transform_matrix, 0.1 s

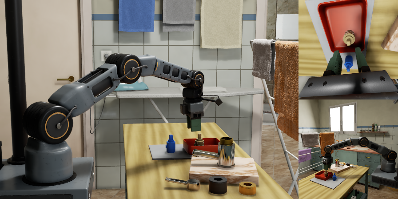R 560 384 111, 6 6 -100, 14 -99 -5, 36. Base. Camera 272 -1264 493, 7 98 -16, 100 -7 0
matrix: 0.988 0.142 0.064 0.560 0.138 -0.989 0.055 0.384 0.071 -0.046 -0.996 0.111; gripper: 0.036
base: 0.000 0.000 0.000

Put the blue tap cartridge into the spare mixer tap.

matrix: 0.979 0.203 0.029 0.510 0.202 -0.979 0.028 0.391 0.035 -0.022 -0.999 0.116; gripper: 0.039
